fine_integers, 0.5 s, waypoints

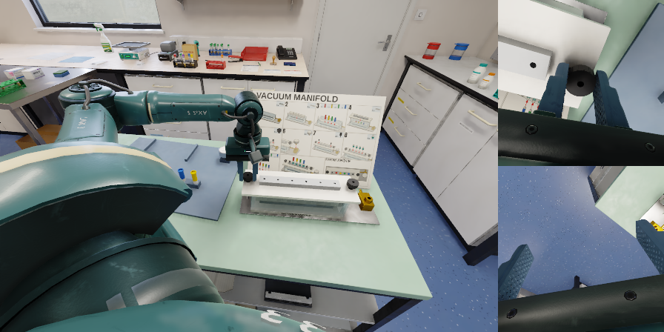R 397 -127 442, 0 0 -100, 0 100 0, 110. L 381 386 106, 0 0 -100, -73 69 0, 27. Base. Head 47 40. Camera 87 62 512, 52 56 -64, 74 -68 0
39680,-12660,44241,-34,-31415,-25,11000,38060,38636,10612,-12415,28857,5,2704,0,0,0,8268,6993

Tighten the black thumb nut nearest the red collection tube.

39685,-12649,44237,-32,-31416,-22,11000,38065,38626,10612,-12179,28952,-18,3802,-5,5,-1,8245,6989
